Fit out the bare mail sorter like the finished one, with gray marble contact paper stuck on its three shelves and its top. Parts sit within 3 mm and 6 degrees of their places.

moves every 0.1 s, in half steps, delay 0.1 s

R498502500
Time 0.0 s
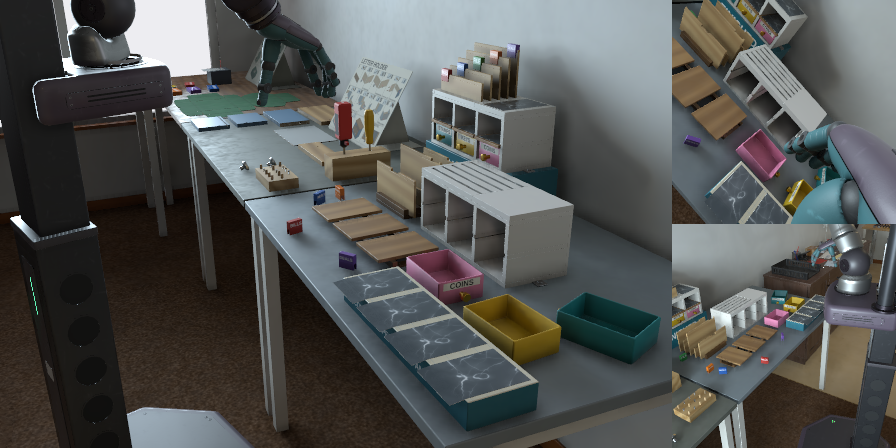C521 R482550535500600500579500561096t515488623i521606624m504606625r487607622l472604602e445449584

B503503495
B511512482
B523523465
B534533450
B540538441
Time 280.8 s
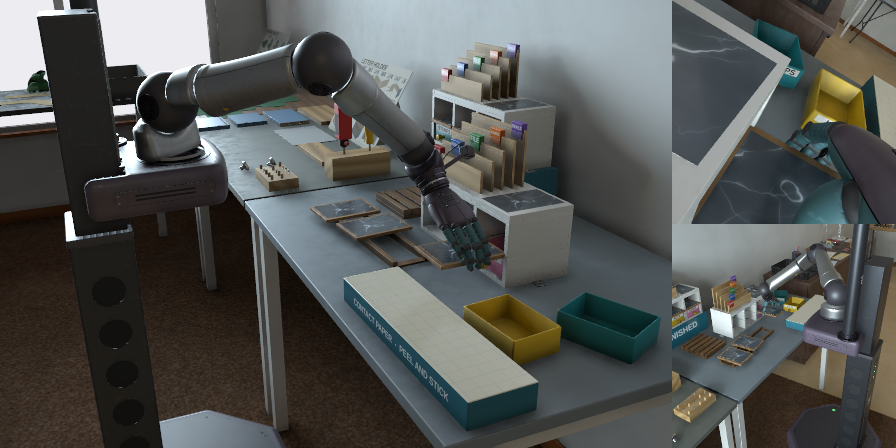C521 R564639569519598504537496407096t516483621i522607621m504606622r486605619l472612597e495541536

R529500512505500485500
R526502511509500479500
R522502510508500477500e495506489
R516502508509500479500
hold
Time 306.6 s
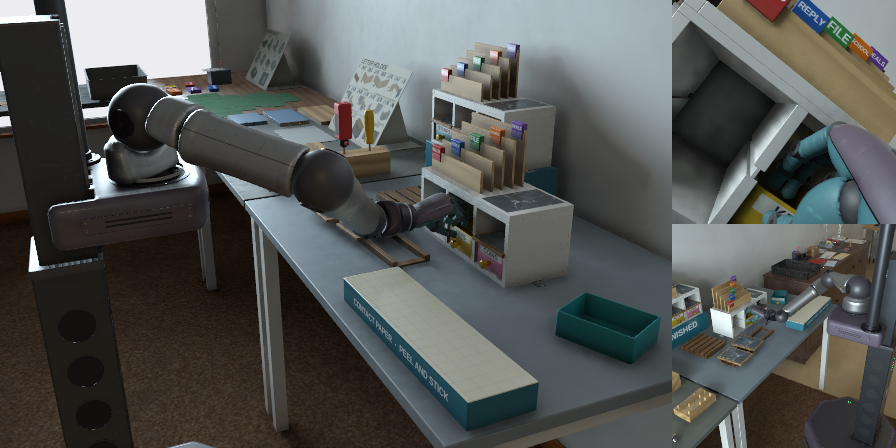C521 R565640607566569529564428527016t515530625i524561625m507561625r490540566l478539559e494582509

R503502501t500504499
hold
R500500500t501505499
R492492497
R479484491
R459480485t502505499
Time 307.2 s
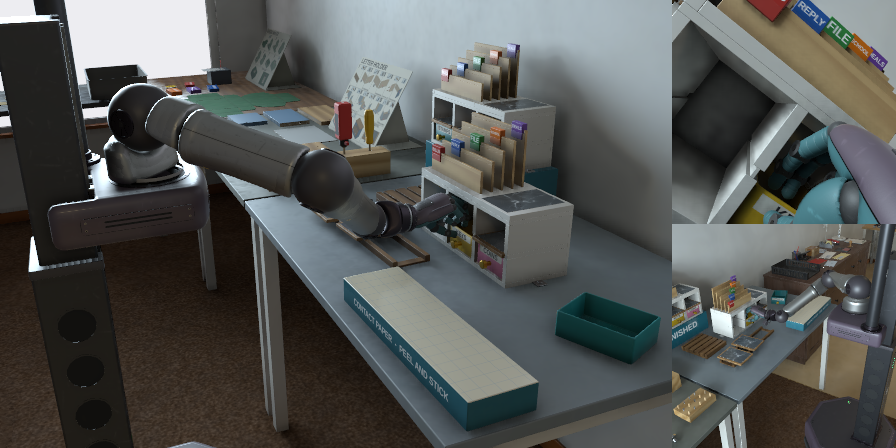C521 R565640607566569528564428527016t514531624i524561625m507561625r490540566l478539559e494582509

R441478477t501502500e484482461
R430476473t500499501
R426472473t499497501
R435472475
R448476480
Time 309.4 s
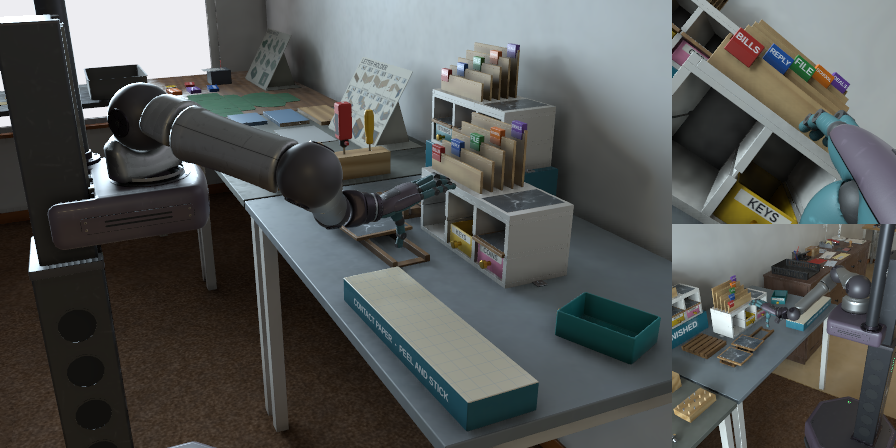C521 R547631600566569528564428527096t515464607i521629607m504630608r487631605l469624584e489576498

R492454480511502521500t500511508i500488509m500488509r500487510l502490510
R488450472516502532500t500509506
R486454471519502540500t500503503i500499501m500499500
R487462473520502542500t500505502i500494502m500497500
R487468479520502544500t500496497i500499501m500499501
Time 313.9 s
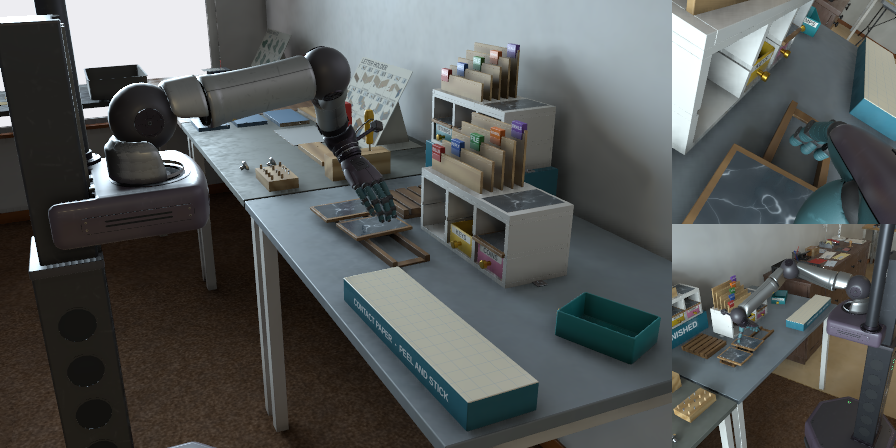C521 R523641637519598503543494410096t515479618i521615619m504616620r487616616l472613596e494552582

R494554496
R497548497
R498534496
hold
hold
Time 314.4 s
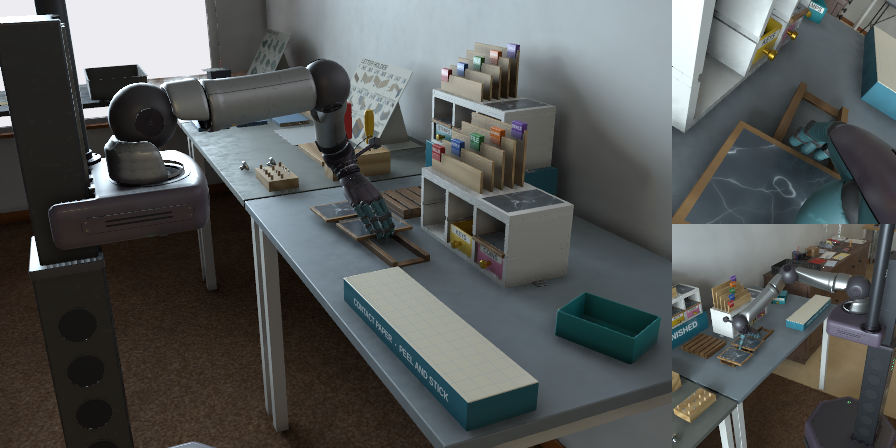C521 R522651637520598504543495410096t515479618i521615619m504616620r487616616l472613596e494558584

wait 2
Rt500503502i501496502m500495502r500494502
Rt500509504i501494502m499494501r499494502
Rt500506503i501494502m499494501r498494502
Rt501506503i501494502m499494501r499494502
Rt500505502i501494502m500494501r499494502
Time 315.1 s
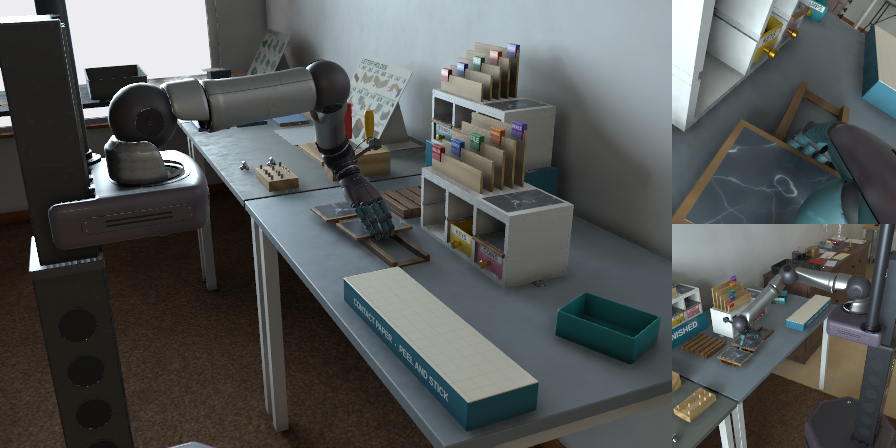C521 R522651637520598504543495410096t515484621i522610621m503610621r487610618l472613596e494558584

Rt499506502m500494501r500494502
Rt499509503i501494502m501494501r500494501
Ri500494502m501494501r500494501
Rr500494501
Rr500494501
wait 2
R497490499
R497478499
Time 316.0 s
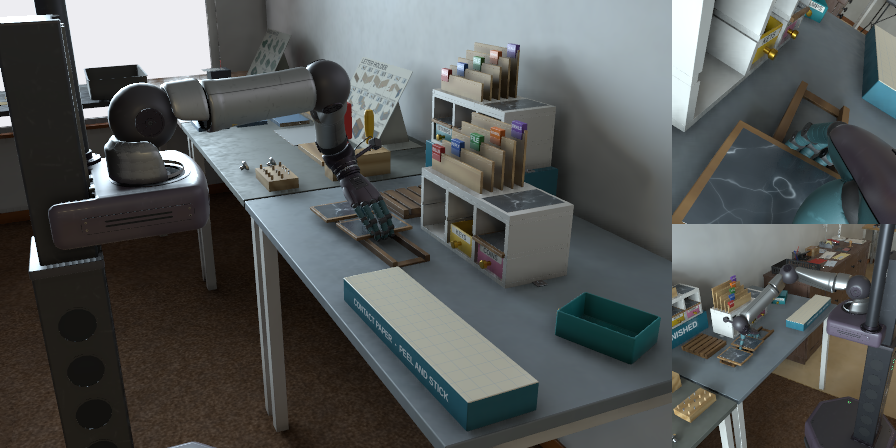C521 R522651637520598504543495410096t515482621i523606622m504606622r486605619l472613596e494558584

R501460497e505472485
R504448490
R521452461
R538468430
R556482401
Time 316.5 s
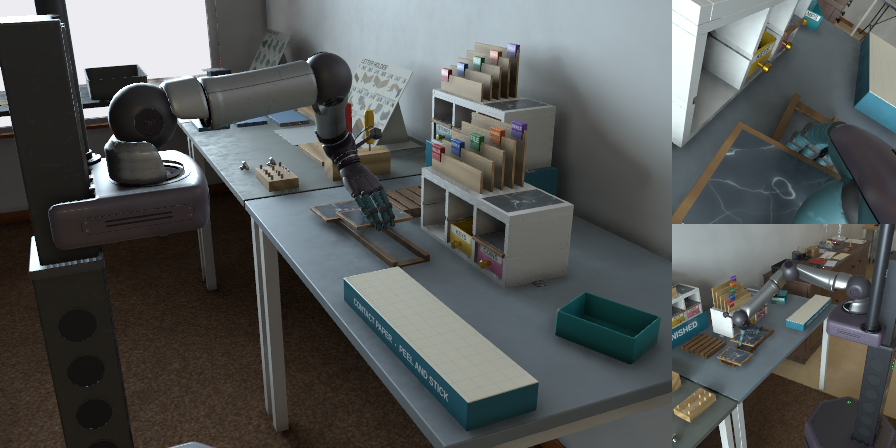C521 R523643635520598504543495410096t515482621i523606622m504605622r486605619l472613596e495554580

R565490386502502499500
R566488379
R563486376e517464395
R559486378
R555488382
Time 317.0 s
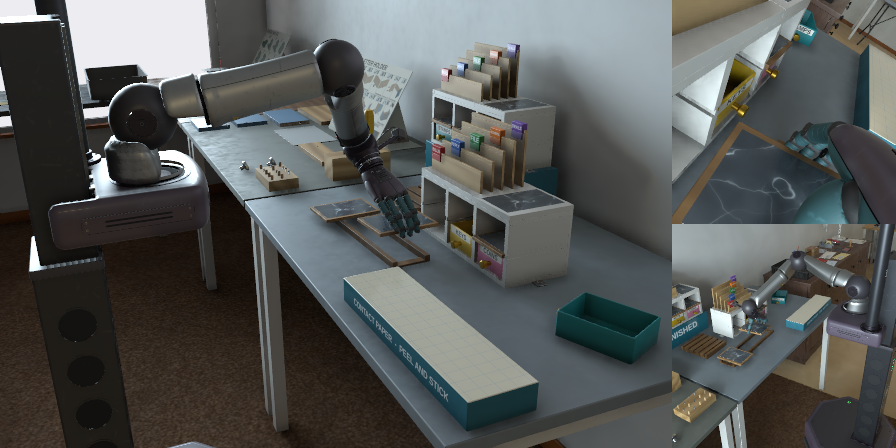C521 R536640613520598505542496410096t515482621i523606622m504605622r486605619l472613596e501546561

R551494399499502498500
R544500423
R529502455
hold
hold
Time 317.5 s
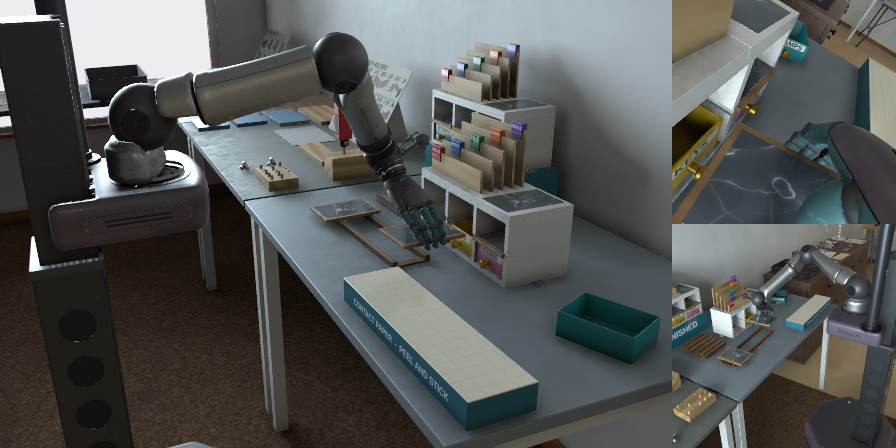C521 R546638593521598504542495409096t515482621i523606622m504605622r486605619l472613596e501542546

R499500498
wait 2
R504500500
R510500502502498499500
R512502504
R512502504
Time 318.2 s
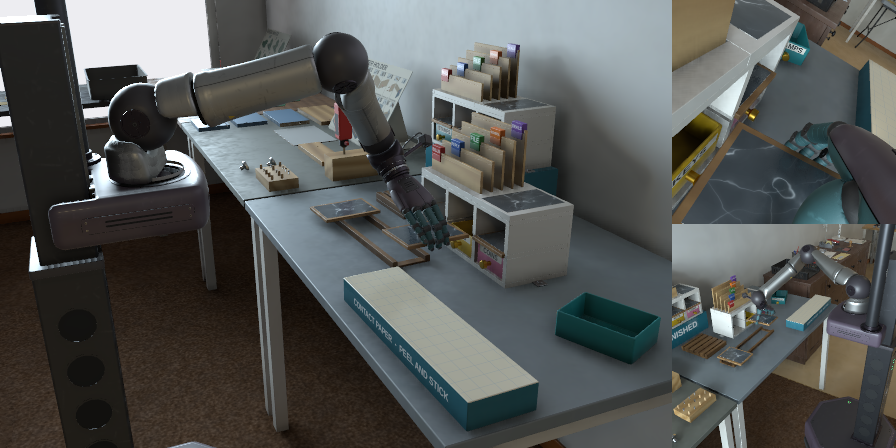C521 R547638593521598504542495409096t515482621i523606622m504605622r486605619l472613596e501542545

R510500502
R510500502
R505500502
hold
hold
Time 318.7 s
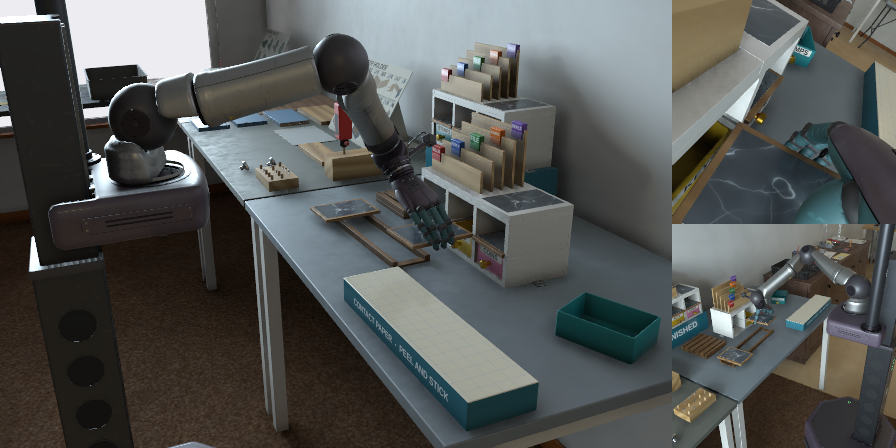C521 R550638594521598505542496410096t515482621i523606622m504605622r486605619l472613596e501543546

hold
R501500497501502497500
R503500497501504497500
R504500498500506500500
R503502501500508500500
R502502504500510500500
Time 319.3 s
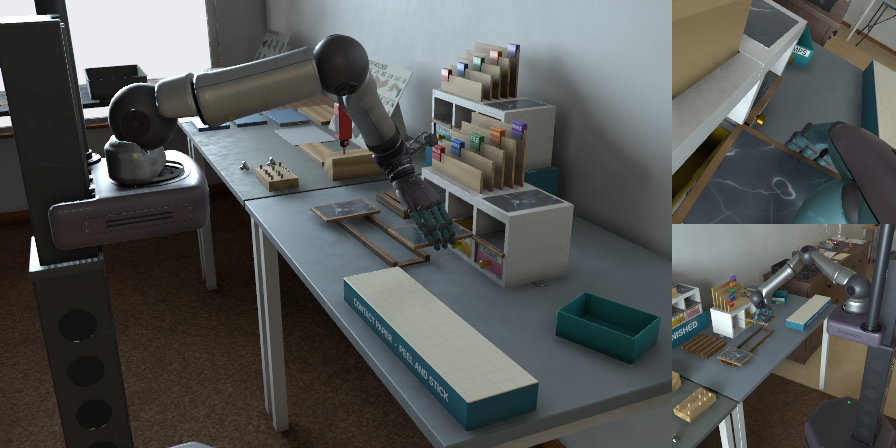C521 R550638594522598505540495409096t515481620i523606622m504605622r486604619l472613596e501543546

R500502504500510500500
R502500504500508500500
hold
hold
hold
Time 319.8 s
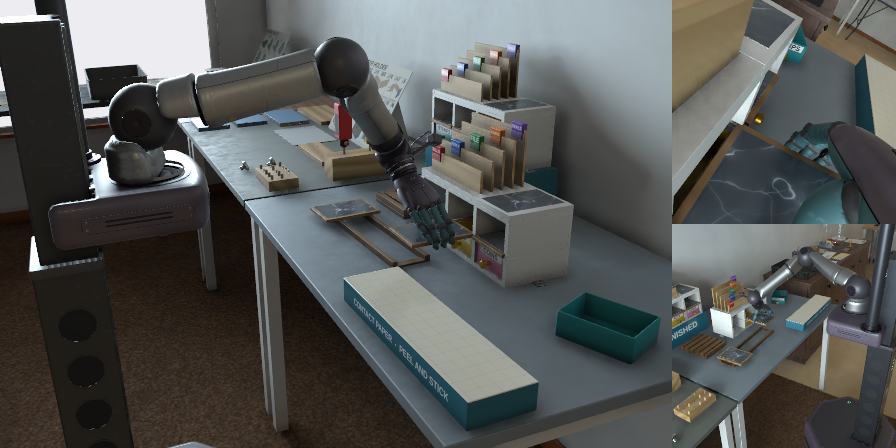C521 R551638595522598503535495407096t515481620i523606622m504605622r486604620l472613596e502544549

R504500500
R512500504
R520500507
R525502509501500497500
R525502509503500492500
R524500510505500487500
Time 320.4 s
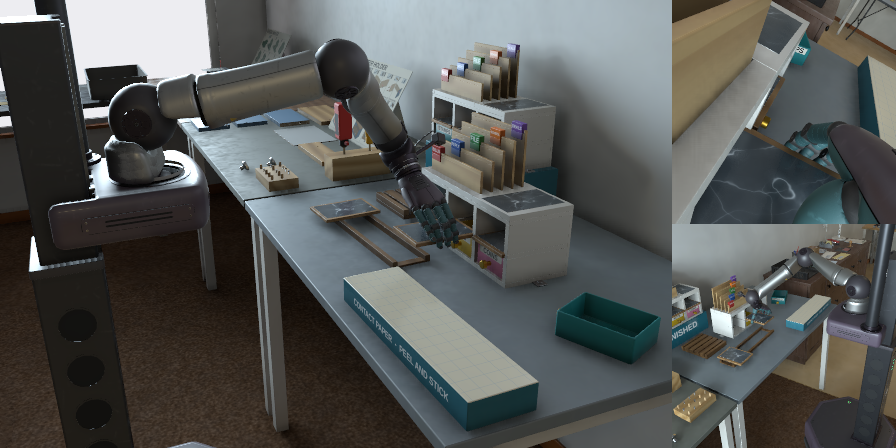C521 R554638596522597504535495407096t515481620i523606622m504605622r486604620l472613596e502545550

R523500508508500482500
R523500508507500480500
R521502509508500482500
R518500508506500484500
R513500505506500489500
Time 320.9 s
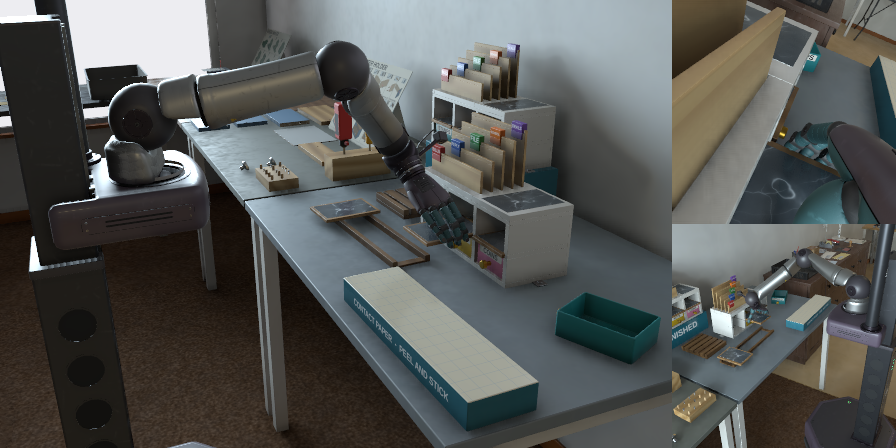C521 R559639598533594507535495406096t515481620i523606622m504605622r486604619l472613596e502546551

hold
hold
R499500498
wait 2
Rt500505502i500498501m500498500r500498501
R498500501t500500499i499500500m500499500r500500501
Rt500498499i500502499m500502499r500502500l500502498
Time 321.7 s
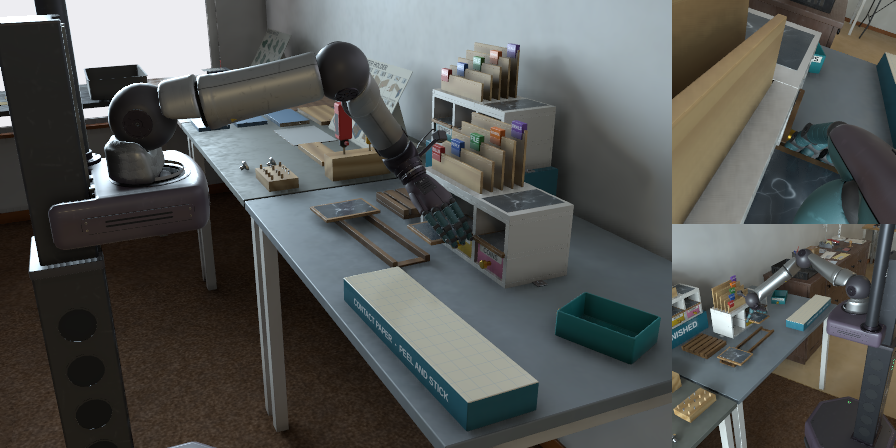C521 R561639599537592510534496406096t515481620i522606622m504605622r486604620l472613596e502546552

R497498503t500495497i500505497m500505497r500504499l500504496
R494490500t500496497i501505497m500505497r500505499l500503497e500492494
R493478499l500501499
R491472495i500499500
R491472495t500498499i499500501m500502501r500508497l499502499
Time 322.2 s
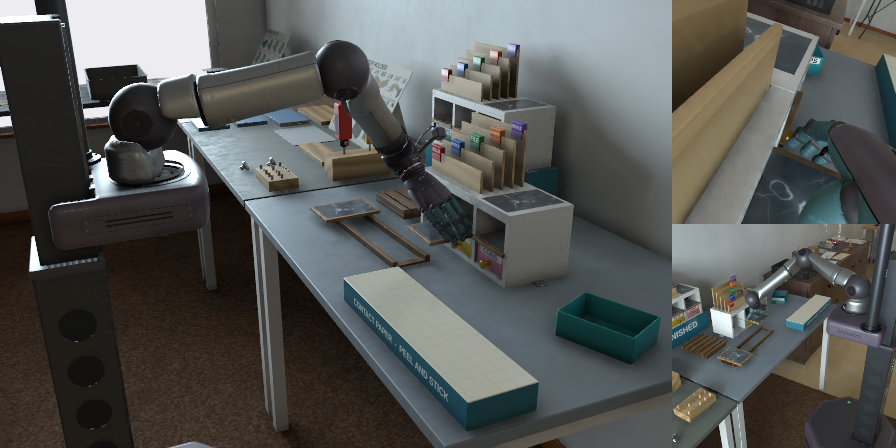C521 R561636599538592510535496406096t515477617i522611619m504610619r486609619l472613596e502546551

R492482497t500499500i499502500m500504501r501507497l500502499
Ri499505499m500505500r501507496
Rt500501500r501503498
Rt500501500i500503498m500503499
hold
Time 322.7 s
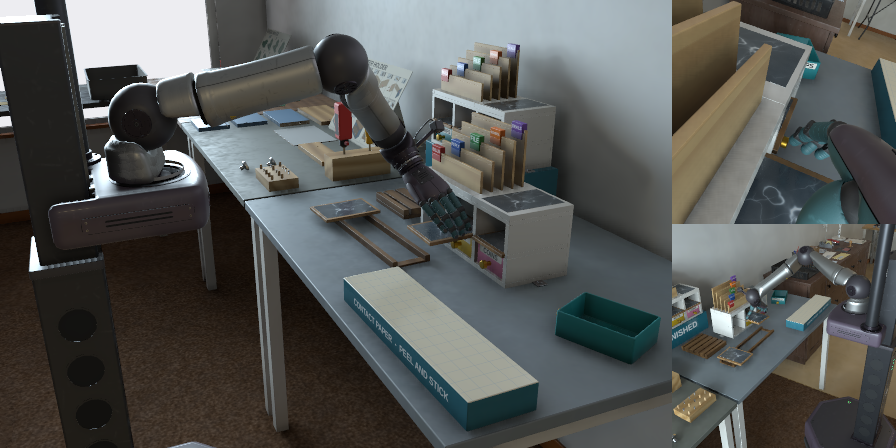C521 R560633599537592510535496406096t515476617i521615619m504615619r487617615l472613596e501543550

Ri500501499
R489500494499502503500t500509505i500490506m500489506r500488506l500484510
R468500485499502507500t500512506
R444500476499504513500i500489506m500489505r500488505
R424500469499504518500t500510504i500488503m500489502r500490502
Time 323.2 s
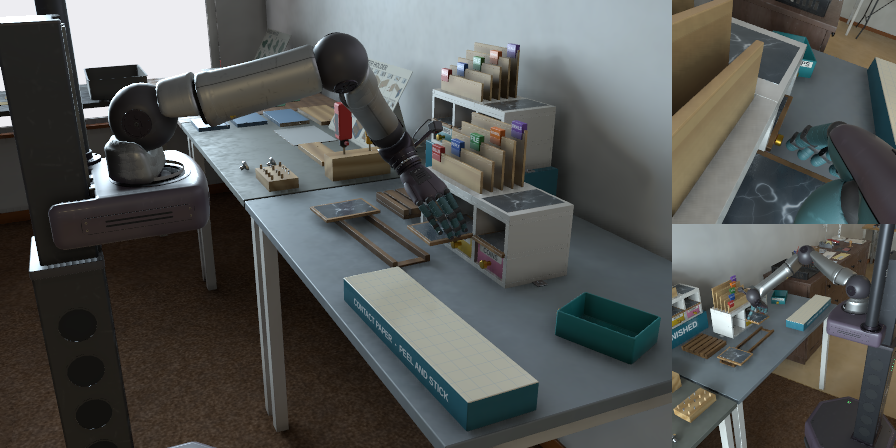C521 R557633598535593509534496406096t515485622i521607623m504607624r487607620l473598606e501542549

R414500466500506522500t500508502i500490502m500489501l500499500
R414500465500506522500t500508501m500494500r500494500
R422508468500506520500t500507500i500496500m500495500r500495500e495484461
R442522476500504515500r500495500
R471530488t500508501i500496500m500496500r500497500
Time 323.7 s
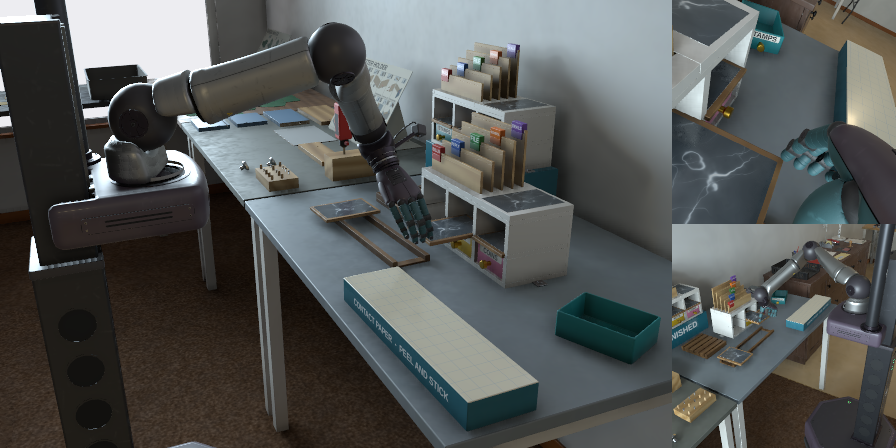C521 R540633591522597508530501405083t515498624i521595626m504596625r487597621l473592608e500538542

R504528500502500499500t500502500i499500500m500499500
R529520512503500492500t500499500i500501500
R544510516505500487500t500497500i500501500
R551504518506500484500
R553500519506500484500
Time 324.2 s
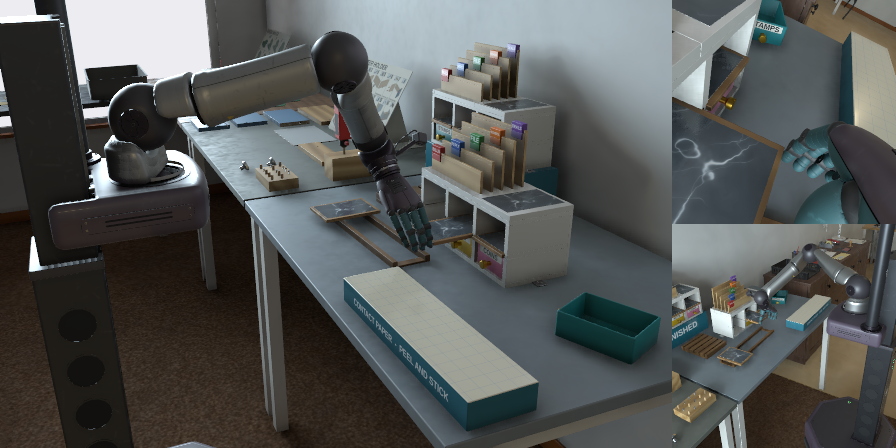C521 R542638592525596510530502405080t514499625i521595625m504594625r487595621l473592608e501541542

R553500519506500484500t501500500
R552500521505500485500t501502500i500499500m500499500
R553500519505500485500t501508501i500496501m500498500
R552500520506500484500t501513501i500493501m500496500
R546500517505500487500t500510500i500495500m500498500
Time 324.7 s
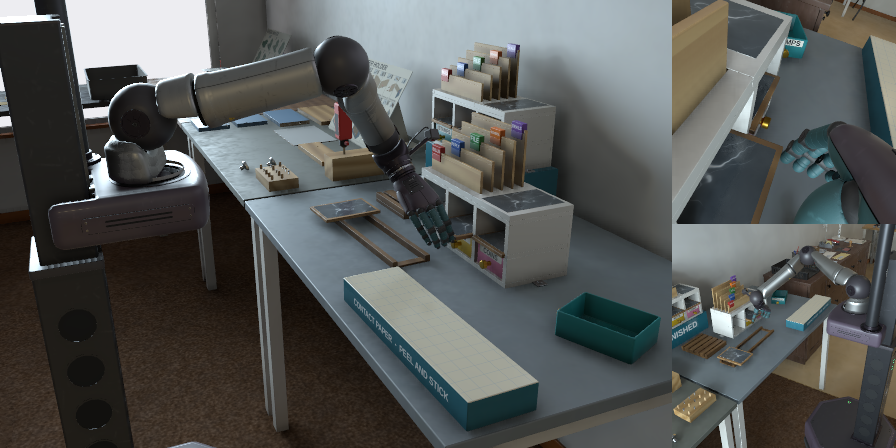C521 R554638597535593513530502405075t515503625i521592626m504593625r487595621l473592608e502543546

R536500513t500503500i500498500
R527502508t500497499i500502499m500501500
R520502507t500494500i500503500m500502500
R516502506t500494500i500503500
Ri500503500
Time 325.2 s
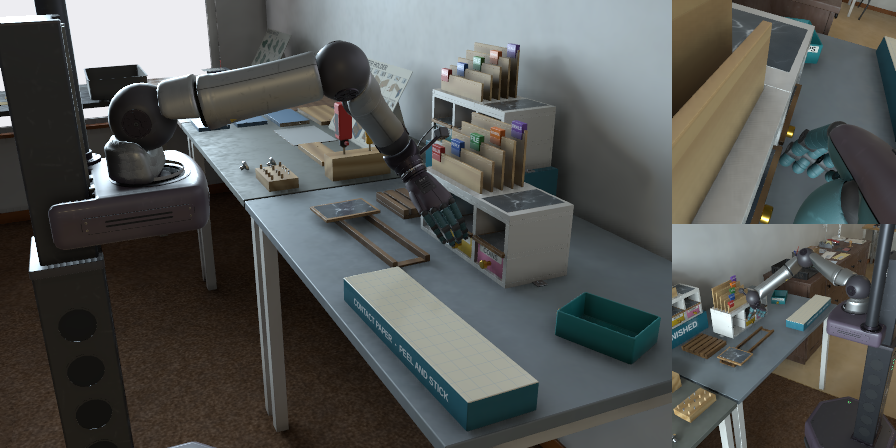C521 R562638600539591515530503405070t514506625i521591626m504592625r487595621l473593608e502546549

Rt501496500m500501500
hold
R504500498
Rt503496500
R501500497i502502500
R489498494
R473494487t503498500e497482477
R463492483t502502500i501499500
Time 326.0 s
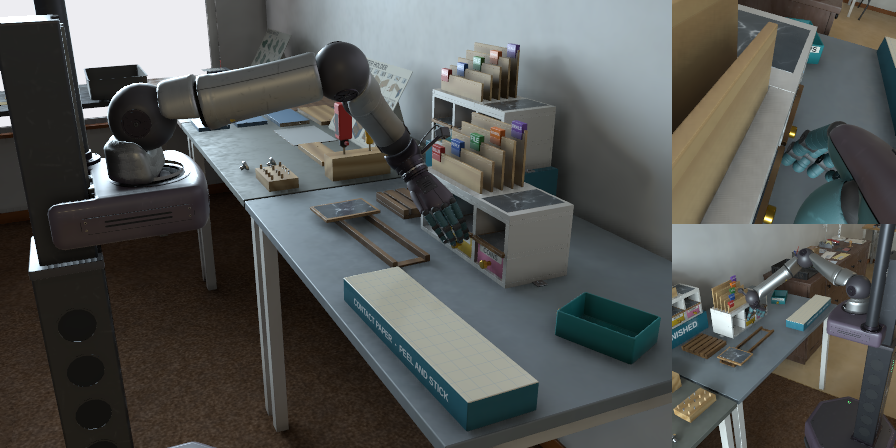C521 R562637600539591515530503405076t513502625i520592626m504593625r487595621l473593608e502546550

R461494484t501508500i500496500m500498500l499503499
R472496490t500509500i500495500
Rt500495499i500503500m500501500
hold
hold
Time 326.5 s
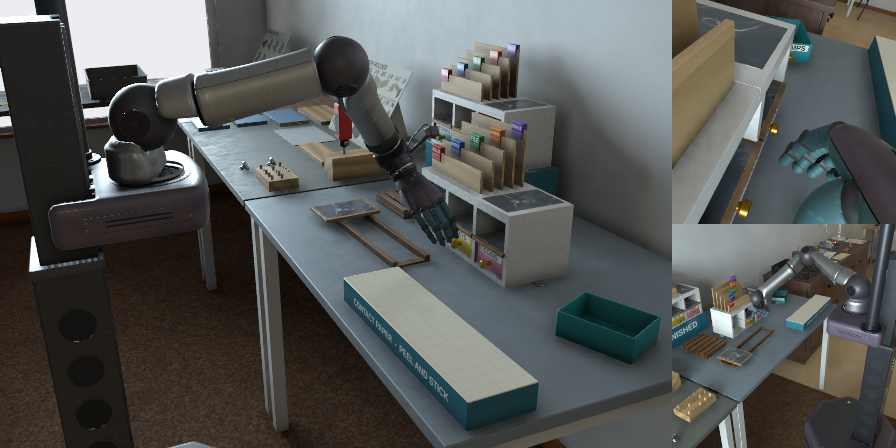C521 R556636597539591515530503405068t515508625i521590626m504592625r487595621l472595607e502543546

hold
Rt500499500
hold
hold
R497502499
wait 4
Rt500499500i500501500m500501500r500499500
Rt500496500i501505500m501504500r500486499l500495502
Rt500492499i502508499m502508500r501458484l503471502
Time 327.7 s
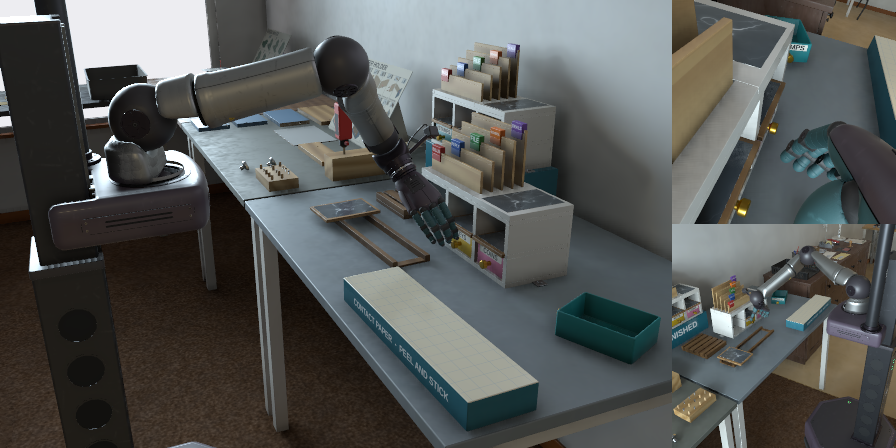C521 R555636597539591515530503405080t515499624i521595626m504594625r487595621l472596607e502543546

Rt500490499i502507499m502510500r502448460l507446483
Ri502507499m502509500r502463451l507450458
Rm501505500r501485461l504473452
Rl501495470
Rr501499494
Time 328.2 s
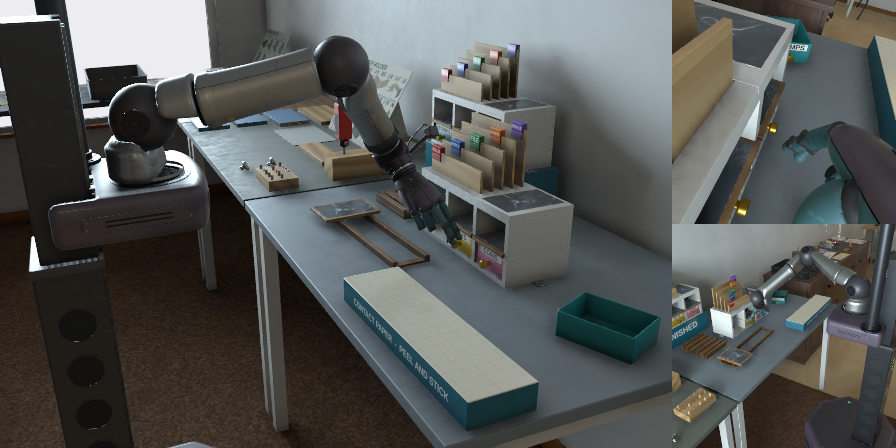C521 R555636597539591515530503405096t515488623i524606624m506606625r489541573l479537572e502543546

R500500496t500508501i500495501m500495500r501500498l500501496
R505498481498494505500t500516502i500488501m500488500
R512494460494490511500t500515501m500488500
R523488432492484518500t500512500i500494499m500488500
R532486406493482525500t500509500i500494499m500488500
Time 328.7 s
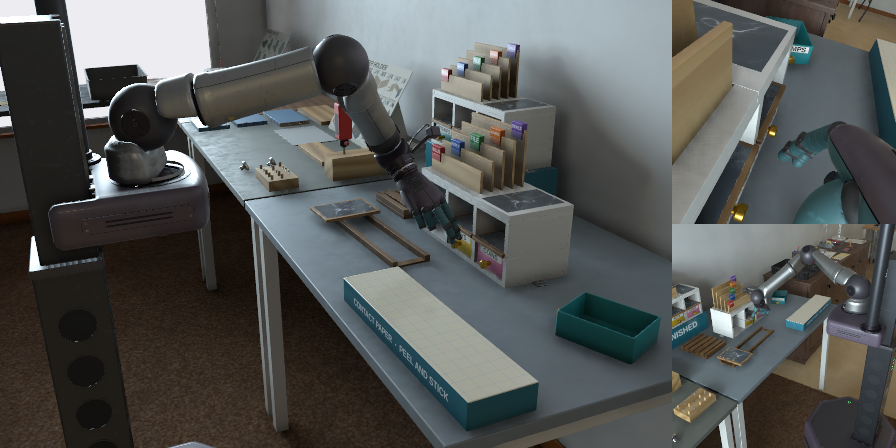C521 R556636595536592515533502405078t515501625i524593627m506596625r490540567l479539560e501542544

R540484388491480525500t500512500i500491500m500488500
R546484381490480524500t500513500i500490500m500488500
R551486383491480521500i500490500m500488500e480482422
R556484385492482516500t500509500i500490500m500488500e481488430
R561484386491482515500t500509500i500488500m500489500e483494438
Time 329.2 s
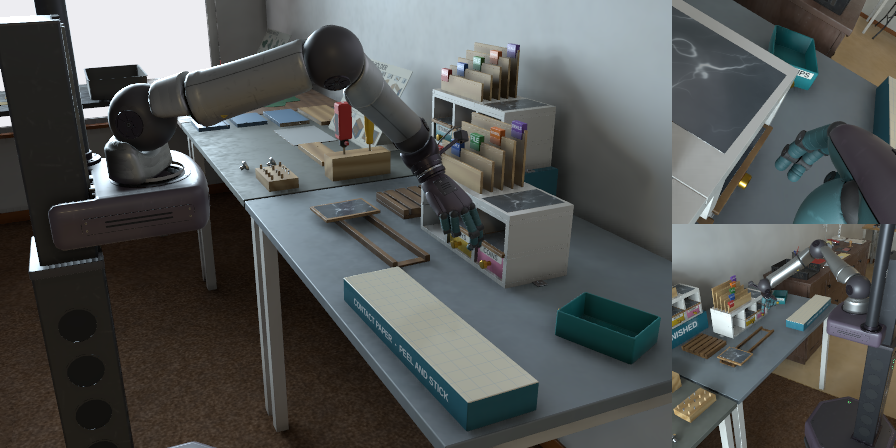C521 R564633573518598512545503411047t515518625i524581626m506579625r490540567l479539560e498537528

R564486389489482511500t500502500i500489500m500495500
R567488392489482509500t500503500m500496500
R572488396488482507500t500503499i500497499m500498499r500500499
R576490401488484503500t501511497i500496498m500494498r500500497l500500498
R581490403487484501500t500502500i500499500m500499500r499500500l501500500
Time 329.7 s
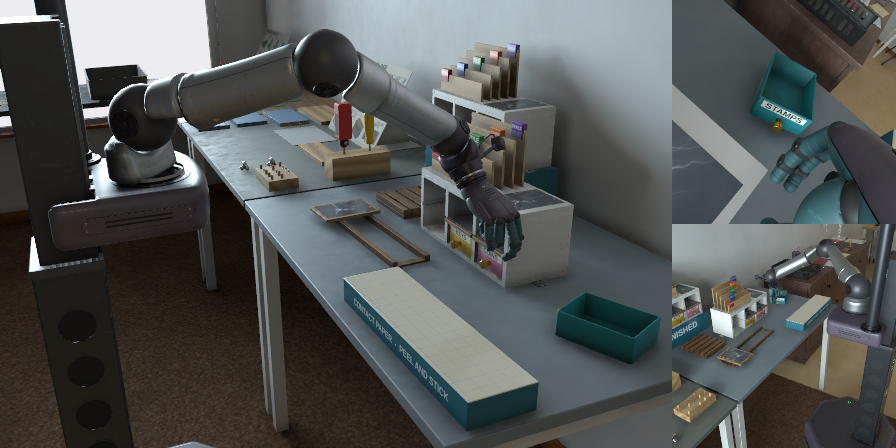C521 R578630550508599507556501417028t515524625i524568626m506568625r490540566l479539560e496538518

R586496410487484499500m500501501r500500501l500500501
R593498416486482497500l500500501
R595506426484482494500i500501500
R595512437484484494500
R578524452485486495500
